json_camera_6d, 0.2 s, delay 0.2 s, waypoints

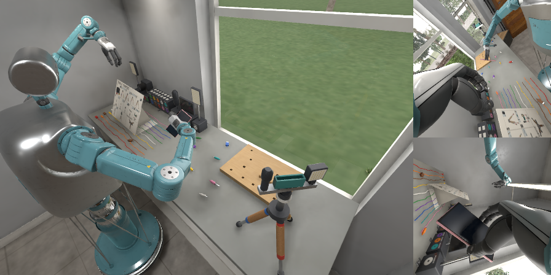R -149 -86 1043, 10 -13 99, -75 -66 -1, 67, tips 14 4 124, 24 85 126, 6 85 125. L -532 -429 1111, 9 76 65, -85 -28 44, 36, tips 15 -21 124, 24 -72 125, 6 -72 125. Base. Camera 863, -6 -76 -65
{"right": {"position": [-0.149, -0.086, 1.043], "rotation": [-0.657, 0.735, 0.167, -0.747, -0.665, -0.013], "gripper": 0.067, "thumb": [0.014, 0.004, 0.124], "index": [0.024, 0.085, 0.126], "middle": [0.006, 0.085, 0.125]}, "left": {"position": [-0.532, -0.429, 1.111], "rotation": [-0.514, 0.590, -0.622, -0.853, -0.280, 0.440], "gripper": 0.036, "thumb": [0.015, -0.021, 0.124], "index": [0.024, -0.072, 0.125], "middle": [0.006, -0.072, 0.125]}, "base": [0.000, 0.000, 0.000]}

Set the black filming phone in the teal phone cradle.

{"right": {"position": [-0.140, -0.105, 0.969], "rotation": [-0.358, 0.863, 0.356, -0.934, -0.334, -0.128], "gripper": 0.052, "thumb": [0.016, 0.023, 0.124], "index": [0.023, 0.075, 0.125], "middle": [0.006, 0.075, 0.124]}, "left": {"position": [-0.532, -0.429, 1.111], "rotation": [-0.514, 0.590, -0.622, -0.853, -0.280, 0.440], "gripper": 0.036, "thumb": [0.015, -0.021, 0.124], "index": [0.023, -0.072, 0.126], "middle": [0.006, -0.072, 0.125]}, "base": [0.000, 0.001, 0.000]}
